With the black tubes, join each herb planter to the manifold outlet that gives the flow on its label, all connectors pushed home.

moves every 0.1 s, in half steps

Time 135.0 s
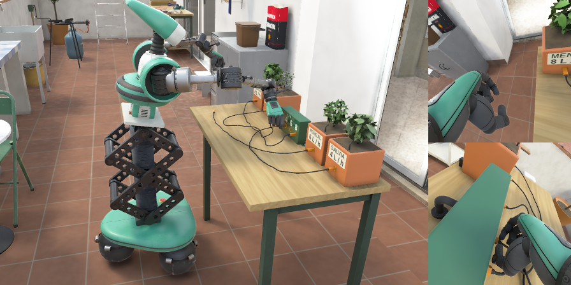C525 R584680686513599502515500401006t517532606i518562607m506545571r490540562l479540557e520609649 L511641811515598487436500423012t518472607i517434608m507457575r490460566l479461559e410612831

Ri499508501m500499504r500500502l500499503
R499502498t500497500i499502500r500500502
Rt500501499i500499500r500500502
Ri500499500r500500502
Rr500500502
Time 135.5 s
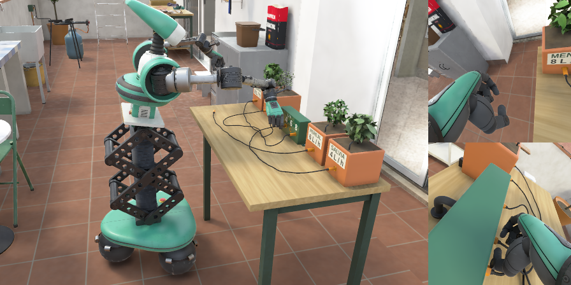C525 R584680686513599502515500401012t517528606i517566608m506543574r490540565l478539559e520609649 L511641811515598487436500423012t518472607i517434608m507457575r490460566l479461559e410612831

R497490499
R493470498
R475450494
R449438487
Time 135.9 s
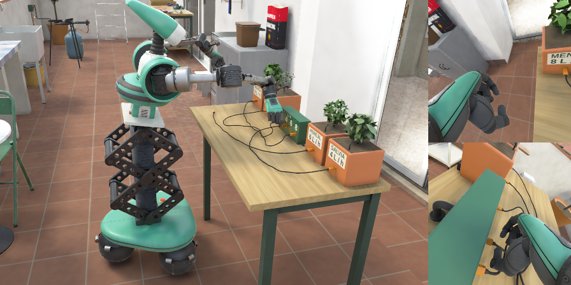C525 R582675685513599502515500401012t517528606i517566608m506543574r490540566l479539559e520606646 L512641811515598487436500423012t518472607i517434608m507457575r490460566l479461559e410612831

R425438485e486450444
R410446488501496502500
R405464506501486502500
R411484536500476500500e489466485
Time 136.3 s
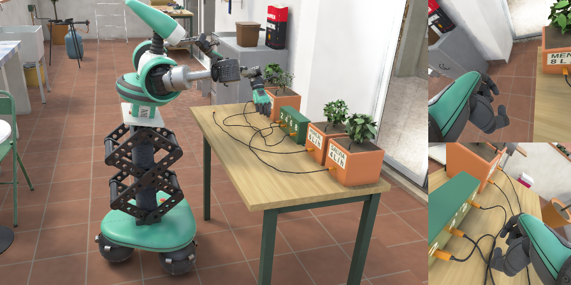C525 R564664684513599503520500402012t517528606i517566608m506543574r490540566l479539559e516597634 L511641811515598487436500423012t518472607i517434608m507457575r490460566l479461559e410611831

R421500560500468500500e494464515
R429508572500462500500e501480527
R434510574503460501500e504492530
R436512574503460501500
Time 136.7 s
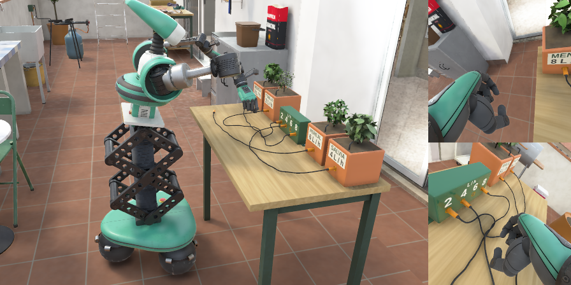C525 R549664698513599507544500410012t517528606i517566608m506543574r490540566l479539559e516592638 L511641811515598487436500423012t518472607i517434608m507457575r490460566l479461559e410611831

R438510573502462499500
R438512575502462499500
R437512576504462499500
R438512575504460499500
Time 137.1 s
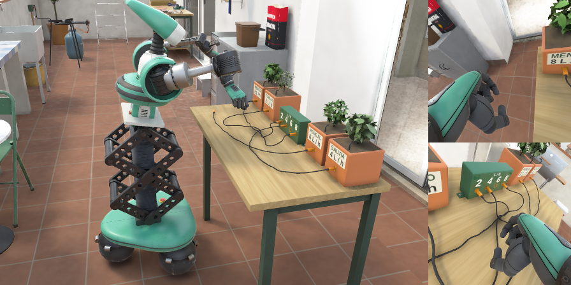C525 R536666714511599511567501426012t517528606i517566608m506543574r490540566l479539559e517592647 L511641811515598487436500423012t518472607i517434608m507457575r490460566l479461559e410611831

R438512573502460499500
R438512573502462499500
R438512575504462499500
R438510575504462499500e497512554
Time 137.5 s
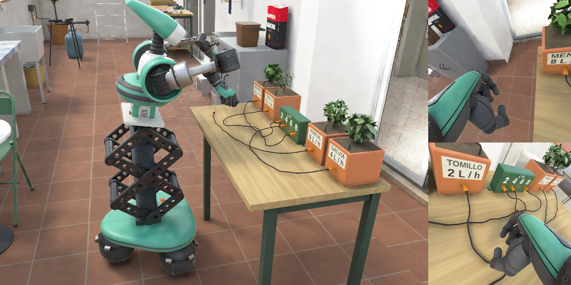C525 R523668730508598515585501448012t517528606i517566608m506543574r490540566l479539559e517592659 L511641811515598487436500423012t518472607i517434608m507457575r490460566l479461559e410611831

R438512575502460499500
R438512575502460499500
R442516572504462499500
R443522569504464499500
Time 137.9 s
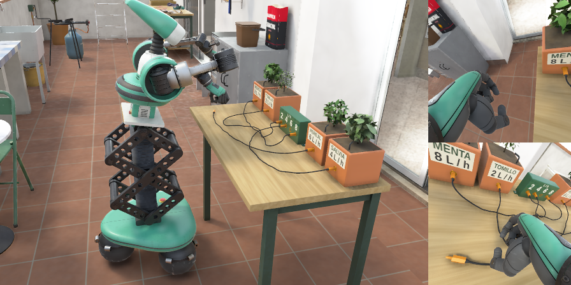C525 R510671746504598518597500474012t517528606i517566608m506543574r490540566l479539559e515595671 L511641811515598487436500423012t518472607i517434608m507457575r490460566l479461559e410611831

R453534556502470499500
R468550538502480499500
R483556518502490499500e504552518
R494550506e509564503
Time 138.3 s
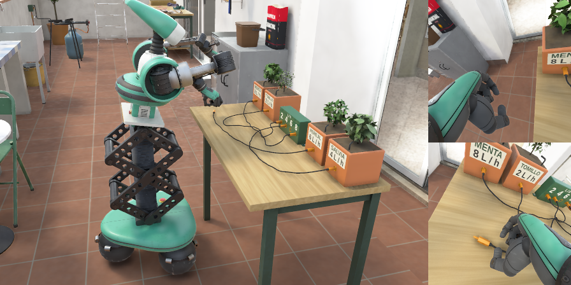C525 R502680755502598519599500490012t517528606i517566608m506543574r490540566l479539559e514601679 L511641811515598487436500423012t518472607i517434608m507457575r490460566l479461559e410611831

R500534500e509550495
R502516499
hold
hold
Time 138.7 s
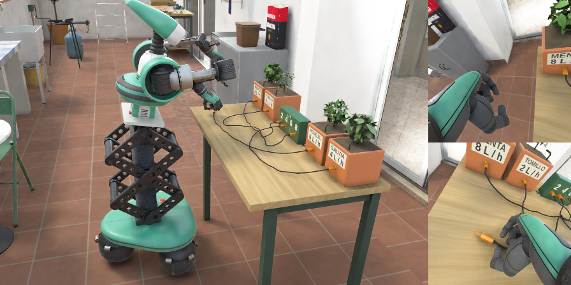C525 R502684755502598520599500490012t517528606i517566608m506543574r490540566l479539559e515608679 L511641811515598487436500423012t518472607i517434608m507457575r490460566l479461559e410611831

hold
R500504500
R503506503500498500500
R506508504
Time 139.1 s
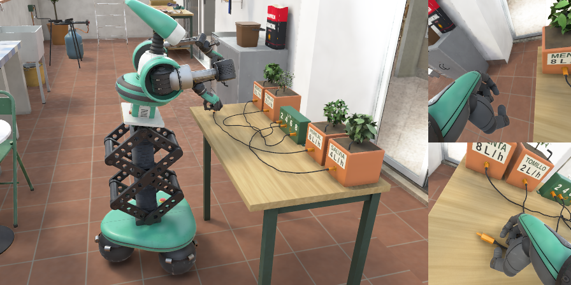C525 R503685755502598520600500490012t517528606i517566608m506543574r490540566l479539559e515608679 L511641811515598487436500423012t518472607i517434608m507457575r490460566l479461559e410611831

R506510506503498501500
R504510507503498501500
R503510503
R500512500500498500500
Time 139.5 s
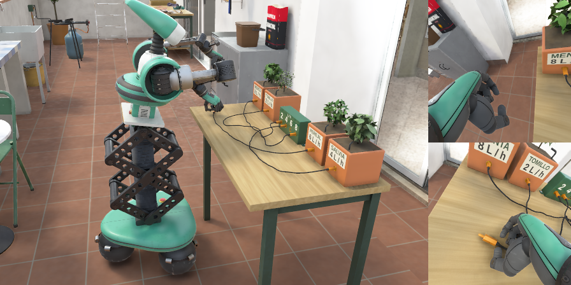C525 R504687756501598521600500491012t517528606i517566608m506543574r490540566l479539559e515609679 L511641811515598487436500423012t518472607i517434608m507457575r490460566l479461559e410611831

R500512500
R500512500e501518497
R500512500e503526495
R500514500e503528495
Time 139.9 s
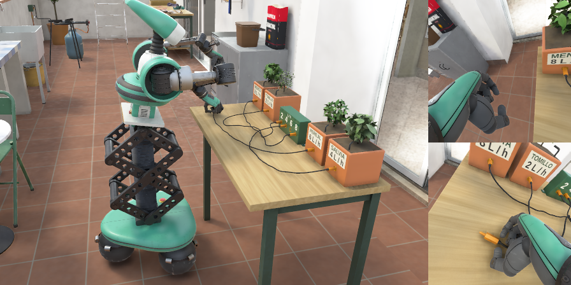C525 R504689757501598521600501492012t517528606i517566608m506543574r490540566l479539559e515612678 L511641811515598487436500423012t518472607i517434608m507457575r490460566l479461559e410611831

R500514500e501520497
R500512500
R500512500
R500500500
